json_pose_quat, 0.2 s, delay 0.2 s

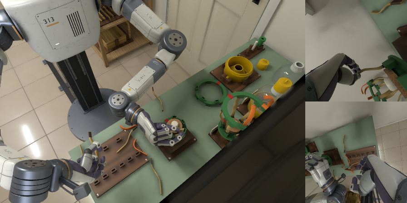R 584 -126 211, -45 82 -36, 37 -20 -91, 14, tips 17 27 106, 18 67 108, 7 43 74, -10 40 66, -21 39 59. L 668 102 183, 57 82 -1, -82 57 2, 0, tips 15 -39 124, 23 -54 125, 7 -54 125, -10 -43 56, -22 -42 51. Base. Camera 836 -132 812, -43 32 -85, 60 80 0
{"right": {"position": [0.584, -0.126, 0.211], "rotation": [0.561, -0.770, -0.295, 0.076], "gripper": 0.014, "thumb": [0.017, 0.027, 0.106], "index": [0.018, 0.067, 0.108], "middle": [0.007, 0.043, 0.074], "ring": [-0.010, 0.040, 0.066], "little": [-0.021, 0.039, 0.059]}, "left": {"position": [0.668, 0.102, 0.183], "rotation": [0.621, -0.325, 0.632, 0.331], "gripper": 0.000, "thumb": [0.015, -0.039, 0.124], "index": [0.023, -0.054, 0.125], "middle": [0.007, -0.054, 0.125], "ring": [-0.010, -0.043, 0.056], "little": [-0.022, -0.042, 0.051]}, "base": [0.000, 0.000, 0.000]}

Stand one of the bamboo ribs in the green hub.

{"right": {"thumb": [0.017, 0.026, 0.106], "index": [0.018, 0.068, 0.108], "little": [-0.020, 0.039, 0.058]}, "left": {"gripper": 0.020, "thumb": [0.015, -0.029, 0.124], "index": [0.023, -0.064, 0.125], "middle": [0.007, -0.062, 0.125], "ring": [-0.010, -0.041, 0.062], "little": [-0.022, -0.041, 0.055]}}
